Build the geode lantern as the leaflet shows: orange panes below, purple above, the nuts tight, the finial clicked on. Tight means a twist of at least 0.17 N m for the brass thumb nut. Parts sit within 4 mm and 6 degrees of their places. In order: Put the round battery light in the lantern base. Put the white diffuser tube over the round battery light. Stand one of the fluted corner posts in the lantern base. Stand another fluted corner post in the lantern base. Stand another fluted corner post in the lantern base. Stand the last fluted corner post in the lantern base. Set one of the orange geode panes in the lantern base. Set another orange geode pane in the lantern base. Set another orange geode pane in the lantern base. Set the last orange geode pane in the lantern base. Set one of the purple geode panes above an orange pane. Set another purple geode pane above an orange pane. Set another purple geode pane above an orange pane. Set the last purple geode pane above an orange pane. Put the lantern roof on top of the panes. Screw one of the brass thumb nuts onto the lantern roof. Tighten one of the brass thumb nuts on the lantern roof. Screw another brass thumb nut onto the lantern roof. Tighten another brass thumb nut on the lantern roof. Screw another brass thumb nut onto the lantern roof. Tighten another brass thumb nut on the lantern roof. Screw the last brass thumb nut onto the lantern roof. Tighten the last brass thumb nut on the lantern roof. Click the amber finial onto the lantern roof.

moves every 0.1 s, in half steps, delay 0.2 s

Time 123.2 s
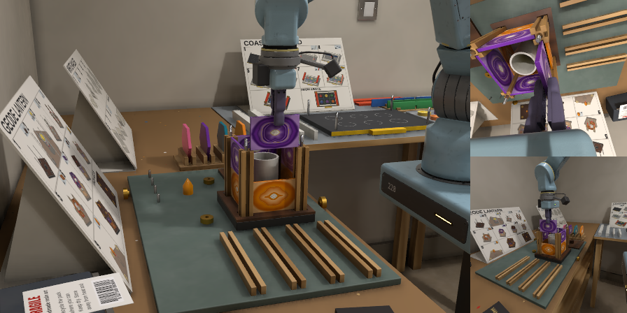C516 R517550469499600500527500404003e583454487

hold
R500520500
R500542500
R500554500
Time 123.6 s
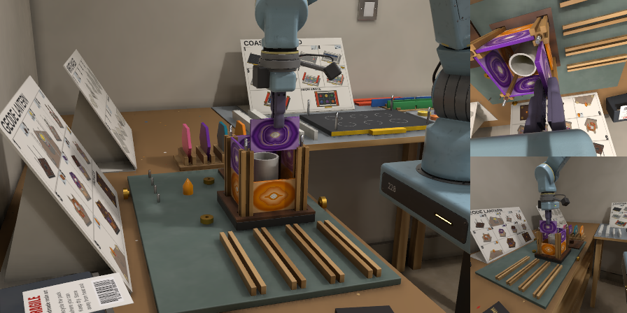C516 R517552469499600500527500404003e582455486

R500552502
R500540500
R500526500
hold
